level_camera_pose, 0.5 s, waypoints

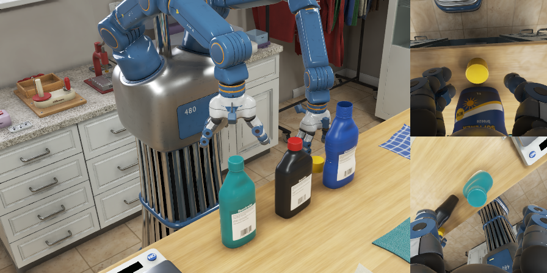R 31 560 980, 0 100 0, -99 0 12, 115, tips 0 -72 116, 15 71 117, -15 70 117. L 295 774 1291, -1 100 0, 80 0 60, 71, tips 0 47 116, 15 -46 118, -15 -46 117. Camera 1765, -3 49 87, 100 7 0
R508640495500600500401500512115t500500500i500500500m500500500 L574693573499600500580500560071t500500500i500500500m500500500

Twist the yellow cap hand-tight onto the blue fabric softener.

Rm500500501 L574696572500600500580500560069t500498500i500502500m500502500
